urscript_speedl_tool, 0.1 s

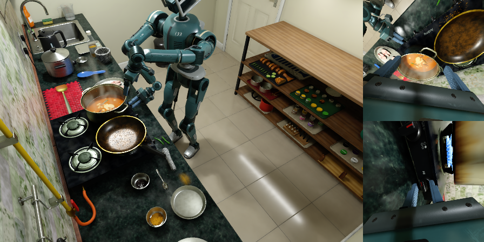R -325 1075 1175, -80 40 -45, -35 -92 -19, 30. L -261 775 989, -29 95 10, -31 1 -95, 110. Base. Camera 1992, 0 72 69, 100 0 0

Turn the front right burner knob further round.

speedl(in_tool([0.000, 0.000, 0.000, 0.00, 0.00, 0.00]), a=5) # right
rq_move(186) # right
speedl(in_tool([0.000, 0.000, 0.000, 0.00, 0.00, 0.00]), a=5) # left
rq_move(0) # left
set_base([0.000, 0.000, 0.00])
